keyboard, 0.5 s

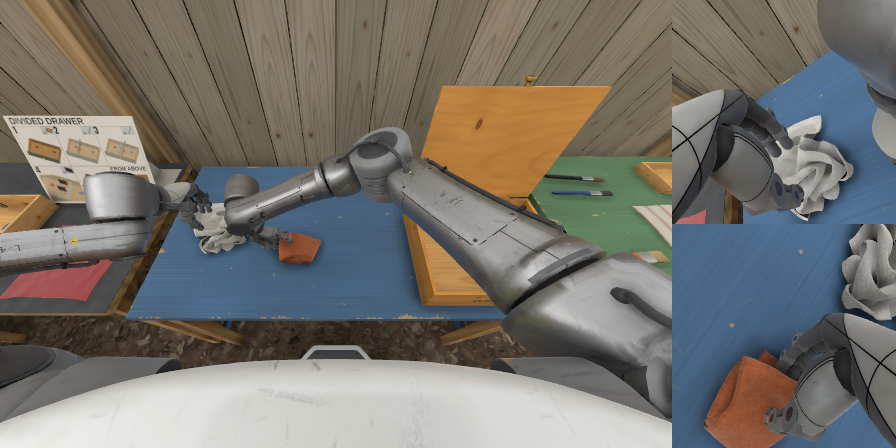R -170 629 363, 67 74 1, -74 67 7, 40, tips 14 23 134, 25 78 135, 7 79 135, -12 79 131. L -360 489 362, 0 100 0, 11 0 -99, 41, tips 14 -22 134, 25 -79 135, 6 -79 135, -11 -80 131. Base. Head 0 55. Camera 686, 0 82 57, 100 0 0

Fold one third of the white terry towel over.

R> a3 s1 x1
